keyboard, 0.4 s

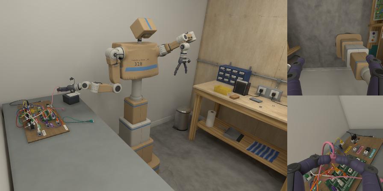R -662 583 1416, -97 24 -1, 10 45 89, 6, tips 0 -16 130, 0 7 130. L 367 435 1644, 0 100 0, -79 0 -61, 126, tips 0 75 146, 0 -74 147. Base. Camera 814, 2 38 92, 100 -6 0

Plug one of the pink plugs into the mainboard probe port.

R> a43 f60 s5 i14 q18 j1 x6
